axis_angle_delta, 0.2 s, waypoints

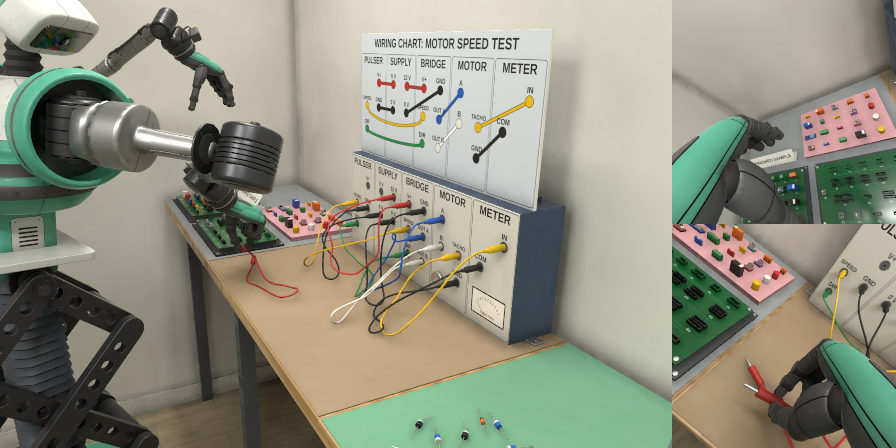R 398 -148 62, 2 16 -99, 99 -15 0, 1, tips 16 35 124, 17 56 126, 7 45 63, -10 42 56, -22 41 51. L 512 113 353, 0 0 -100, -100 0 0, 96, tips 15 12 123, 21 -106 124, 4 -106 125, -13 -107 122, -28 -104 102. Base. Camera -320 -1164 510, 67 67 -31, 70 -71 -1

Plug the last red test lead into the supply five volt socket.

right position: 3.4 -3.1 4.4; rotation: 0.23 -0.10 -0.97 18.2; gripper: 0.0; thumb: 0.2 1.1 -0.4; index: 0.0 -1.0 -0.3; middle: 0.0 0.0 0.0; ring: 0.0 0.1 -0.1; little: 0.0 0.0 0.0
left position: 0.0 -0.1 0.0; rotation: 0.79 0.61 0.11 0.2
base: 0.0 0.0 0.0
